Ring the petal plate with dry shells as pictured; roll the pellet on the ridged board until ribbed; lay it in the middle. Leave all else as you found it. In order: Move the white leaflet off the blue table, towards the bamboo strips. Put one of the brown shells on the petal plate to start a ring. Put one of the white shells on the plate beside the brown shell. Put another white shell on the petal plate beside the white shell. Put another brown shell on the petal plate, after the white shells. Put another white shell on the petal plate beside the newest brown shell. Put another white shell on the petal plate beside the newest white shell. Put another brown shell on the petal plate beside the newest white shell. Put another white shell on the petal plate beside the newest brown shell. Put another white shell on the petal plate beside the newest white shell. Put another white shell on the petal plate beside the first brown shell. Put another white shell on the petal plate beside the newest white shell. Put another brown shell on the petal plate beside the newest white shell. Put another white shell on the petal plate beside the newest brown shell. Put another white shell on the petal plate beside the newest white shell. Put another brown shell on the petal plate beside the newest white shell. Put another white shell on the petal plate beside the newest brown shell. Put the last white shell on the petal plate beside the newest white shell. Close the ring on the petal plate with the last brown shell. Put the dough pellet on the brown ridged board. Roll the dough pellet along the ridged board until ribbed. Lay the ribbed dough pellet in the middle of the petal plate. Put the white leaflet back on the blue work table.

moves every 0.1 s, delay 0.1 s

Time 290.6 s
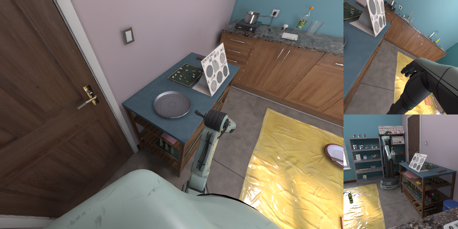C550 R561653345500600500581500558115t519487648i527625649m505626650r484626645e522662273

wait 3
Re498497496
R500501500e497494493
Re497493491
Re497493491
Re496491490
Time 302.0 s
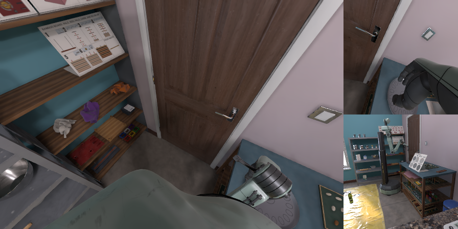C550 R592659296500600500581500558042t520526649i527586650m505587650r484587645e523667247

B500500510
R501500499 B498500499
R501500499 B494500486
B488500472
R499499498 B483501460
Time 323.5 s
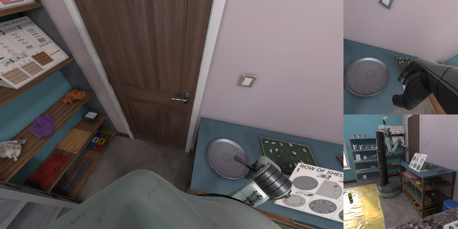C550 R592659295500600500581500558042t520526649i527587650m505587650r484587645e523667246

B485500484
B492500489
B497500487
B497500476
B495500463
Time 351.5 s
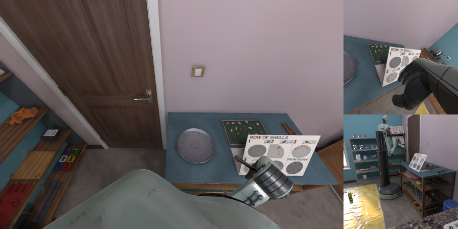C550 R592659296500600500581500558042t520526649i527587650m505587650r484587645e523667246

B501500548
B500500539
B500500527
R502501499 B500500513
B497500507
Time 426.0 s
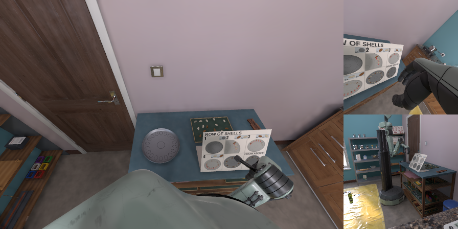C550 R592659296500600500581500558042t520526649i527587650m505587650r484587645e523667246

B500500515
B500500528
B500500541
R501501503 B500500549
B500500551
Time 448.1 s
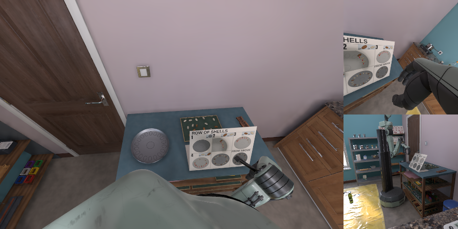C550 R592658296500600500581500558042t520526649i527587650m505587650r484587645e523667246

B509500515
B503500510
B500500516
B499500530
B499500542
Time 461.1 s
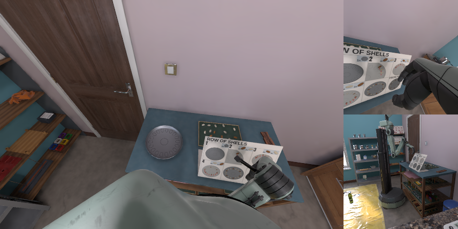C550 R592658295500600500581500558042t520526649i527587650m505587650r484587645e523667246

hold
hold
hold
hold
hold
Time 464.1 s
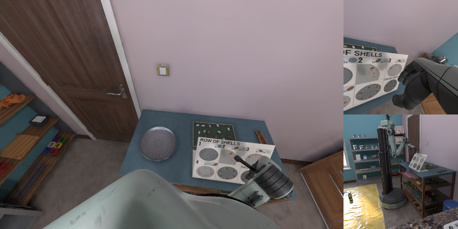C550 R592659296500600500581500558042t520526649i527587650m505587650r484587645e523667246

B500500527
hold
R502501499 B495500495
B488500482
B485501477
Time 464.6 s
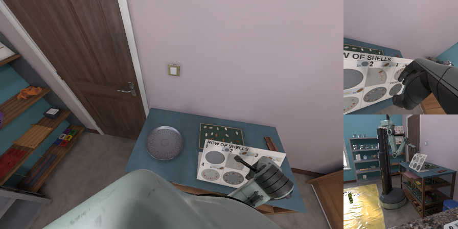C550 R592659295500600500581501558042t520526649i527587650m505587650r484587645e523667247

B489500482
R499499500 B495500490
B498500484
B498500470
B497500459
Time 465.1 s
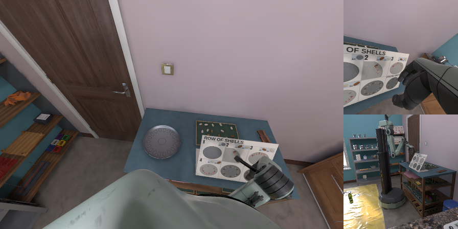C550 R592659295500600500581500558042t520526649i527587650m505587650r484587645e523667245

R499498496 B496500455
B496500459
B497500470
B498500485
R500501503
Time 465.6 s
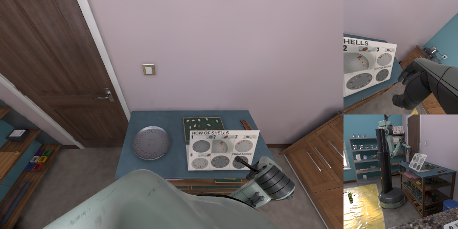C550 R592658295500600500581500558042t520526649i527587650m505587650r484587645e524667247

hold
hold
hold
hold
B500500500
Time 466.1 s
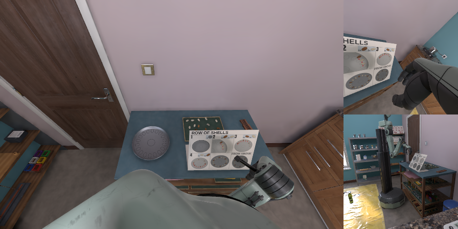C550 R592658296500600500581500558042t520526649i527587650m505587650r484587645e524667247

B504500493
B512500481
B518500472
B517500473
B510500483
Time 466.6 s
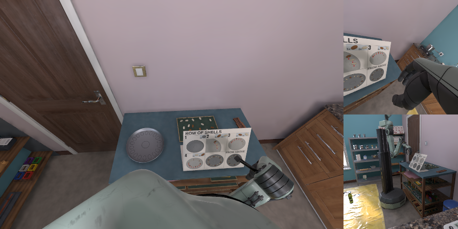C550 R592658295500600500581500558042t520526649i527587650m505587650r484587645e523667246

B506500500
B508500515
B511500522
B510500519
B505500511
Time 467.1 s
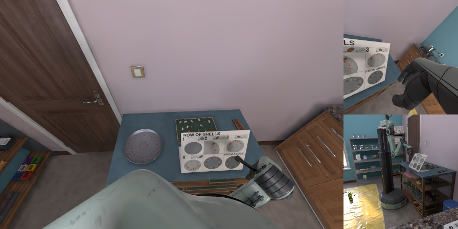C550 R592658295500600500581500558042t520526649i527587650m505587650r484587645e524667246

B501500513
B499500525
R496498499 B499500539
B500500548
B500500551
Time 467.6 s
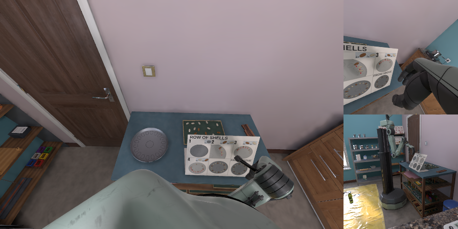C550 R592658296500600500581500558042t520526649i527587650m505587650r484587645e524667247

B500500549
B500500542
B500500531
B500500516
R502500499 B497500500
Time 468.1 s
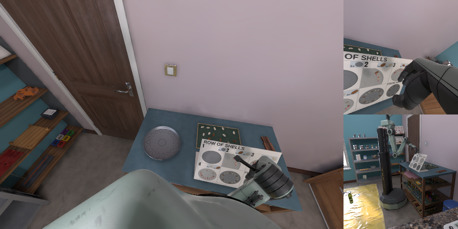C550 R592658296500600500581500558042t520526649i527587650m505587650r484587645e524667247

B490500485
B486500477
B487500479
B494500488
B498500487
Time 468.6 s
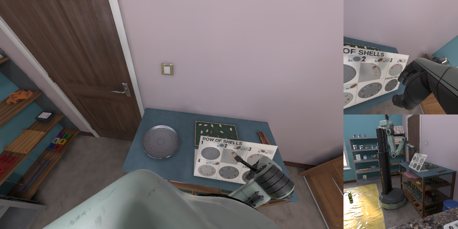C550 R593658296500600500581500558042t520526649i527587650m505587650r484587645e525667248

B498500475
R502502501 B497500461
B496500455
B496500456
B496500465
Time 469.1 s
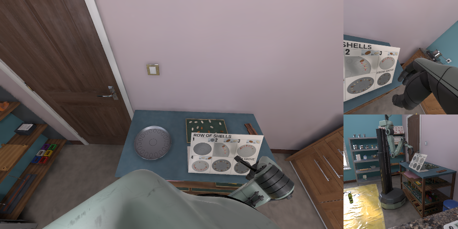C550 R592658296500600500581500558042t520526649i527587650m505587650r484587645e524667248

B498500479
B501500490
R500500501 B507500487
B513500478
B514500475
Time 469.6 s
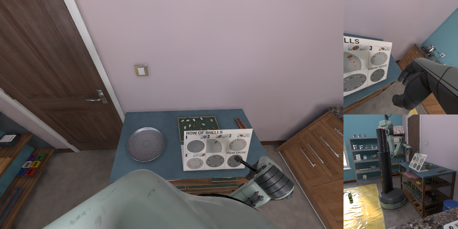C550 R593658296500600500581500558042t520526649i527587650m505587650r484587645e524667247

B510500483
hold
hold
hold
hold
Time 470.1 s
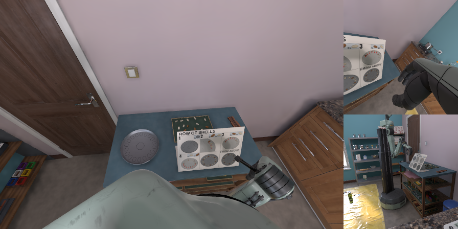C550 R593658296500600500581500558042t520526649i527587650m505587650r484587645e524667247

hold
hold
hold
hold
B500500501
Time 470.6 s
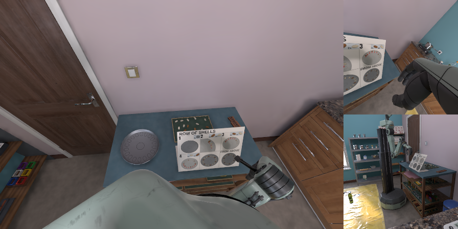C550 R592658296500600500581500558042t520526649i527587650m505587650r484587645e524667247

B504500508
B509500517
B511500521
B508500515
B503500510
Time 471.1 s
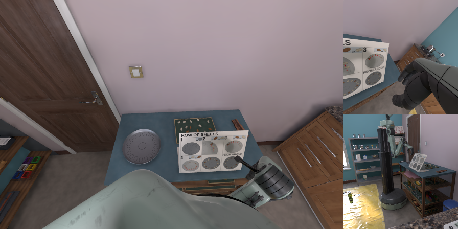C550 R592659295500600500581500558042t520526649i527587650m505587650r484587645e523667246

B500500516
B500500530
B500500542
R500501503 B500500549
B500500551
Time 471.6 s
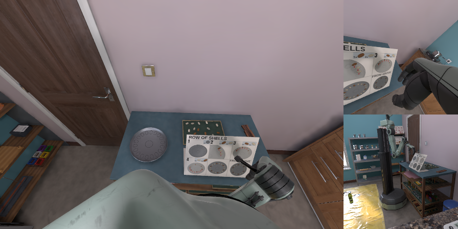C550 R592658296500600500581500558042t520526649i527587650m505587650r484587645e523667247

B500500547
B500500538
B500500524
B499500508
R502500499 B494500492
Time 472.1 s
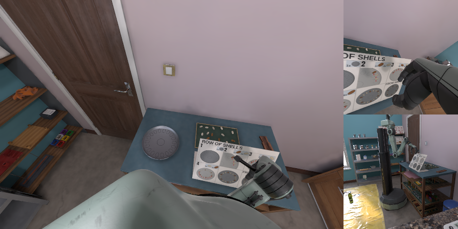C550 R592658296500600500581500558042t520526649i527587650m505587650r484587645e523667247

B488500480
B486500477
B490500485
B496500489
B498500482
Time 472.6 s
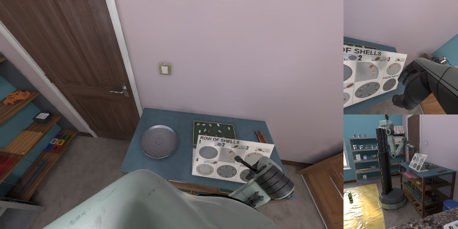C550 R593658296500600500581500558042t520526649i527587650m505587650r484587645e525667248

B498500468
R501500499 B497500457
B496500455
B496500461
B497500473
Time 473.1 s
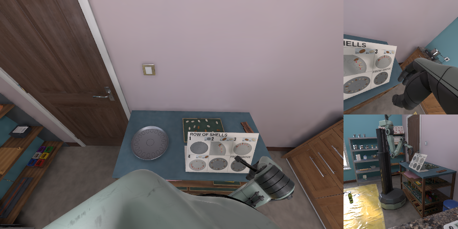C550 R593658296500600500581500558042t520526649i527587650m505587650r484587645e524667248

B499500487
R500501502 B504500490
B511500481
B515500474
B512500478
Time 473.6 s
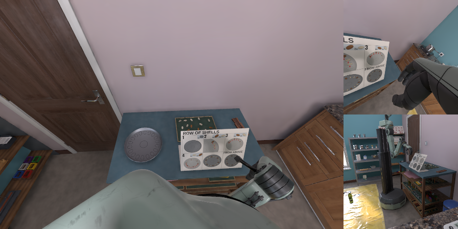C550 R593658296500600500581500558042t520526649i527587650m505587650r484587645e524667247

B506500490
B506500507
B510500519
B512500522
B508500515
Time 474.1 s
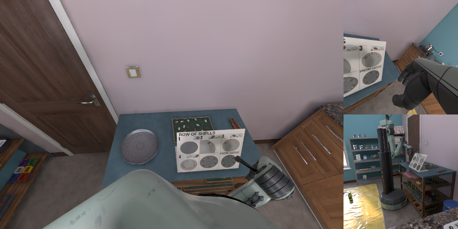C550 R593658296500600500581500558042t520526649i527587650m505587650r484587645e524667247

hold
hold
hold
hold
hold
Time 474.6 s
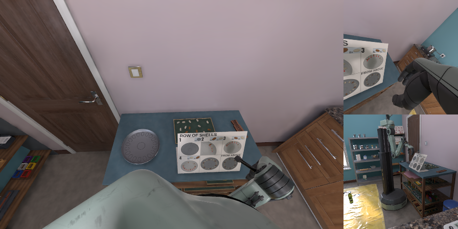C550 R593658296500600500581500558042t520526649i527587650m505587650r484587645e524667247

hold
B502500503
B504500508
B504500510
B502500507
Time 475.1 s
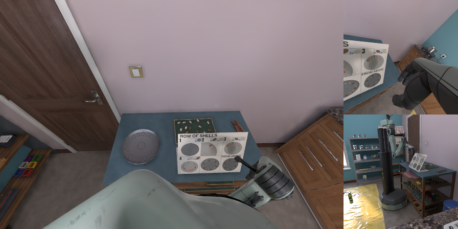C550 R592658296500600500581500558042t520526649i527587650m505587650r484587645e524667247

B500500512
B500500525
R498499499 B500500539
B500500547
R500500502 B500500548
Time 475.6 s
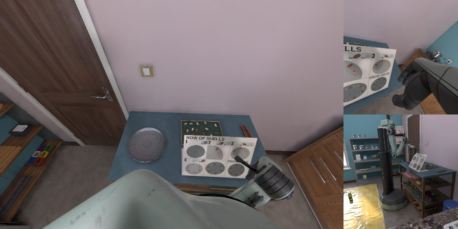C550 R592658296500600500581500558042t520526649i527587650m505587650r484587645e524667247

B500500543
R500500500 B500500533
B500500519
R500500499 B498500509
R501500499 B492500510
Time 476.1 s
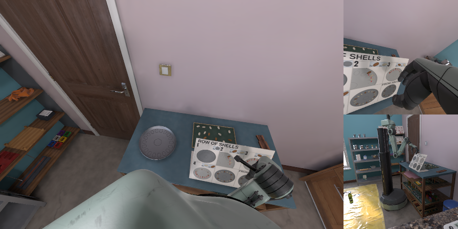C550 R592658296500600500581500558042t520526649i527587650m505587650r484587645e523667247

B488500514
B491500511
R498499499 B496500499
B498500483
B496500468
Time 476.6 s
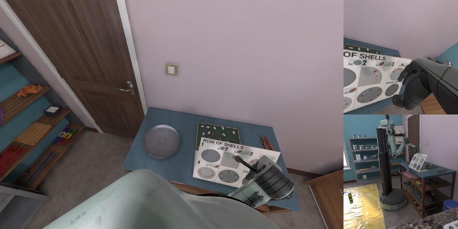C550 R593658295500600500581500558042t520526649i527587650m505587650r484587645e524667247

R502501499 B494500458
B494500455
B494500459
B495500471
B498500486
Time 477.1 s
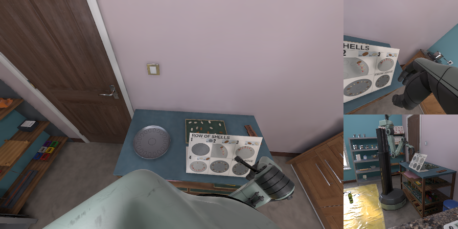C550 R593658295500600500581500558042t520526649i527587650m505587650r484587645e524667247

R501500502 B501500490
B501500481
B501500471
B501500470
R500500499 B501500480
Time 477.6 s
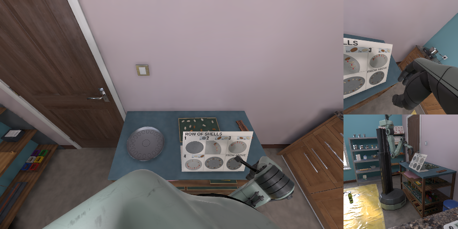C550 R592658295500600500581500558042t520526649i527587650m505587650r484587645e524667247

B503500490
B509500488
B513500480
B512500481
B506500490
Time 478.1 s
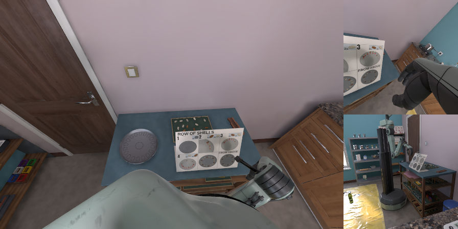C550 R592658295500600500581500558042t520526649i527587650m505587650r484587645e523667246

hold
R496498499
hold
hold
hold
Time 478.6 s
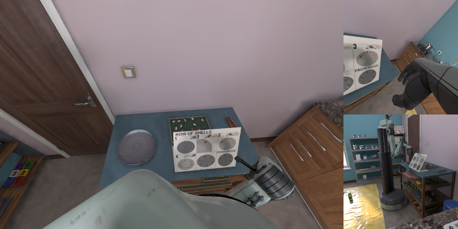C550 R593658295500600500581500558042t520526649i527587650m505587650r484587645e524667247

hold
hold
hold
B502500504
B506500514
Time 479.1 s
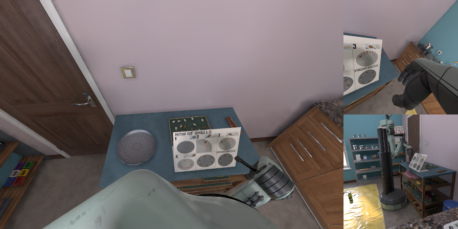C550 R593658296500600500581500558042t520526649i527587650m505587650r484587645e524667247

B510500521
B509500519
B504500511
B500500512
B499500523
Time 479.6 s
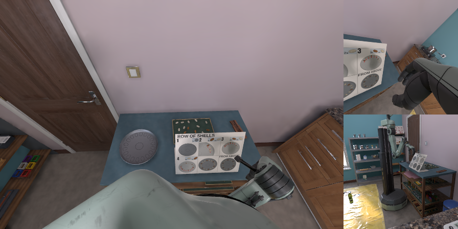C550 R592658296500600500581500558042t520526649i527587650m505587650r484587645e524667247

B500500537
R500501502 B500500547
B500500551
B500500549
B500500541
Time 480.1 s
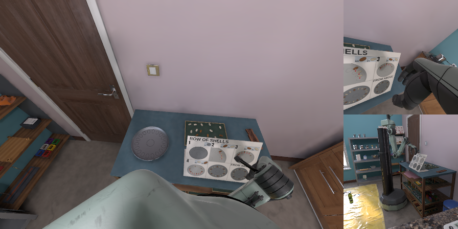C550 R592658296500600500581500558042t520526649i527587650m505587650r484587645e524667246

B500500529
B500500515
R502500499 B497500498
B490500484
R499499499 B485500477
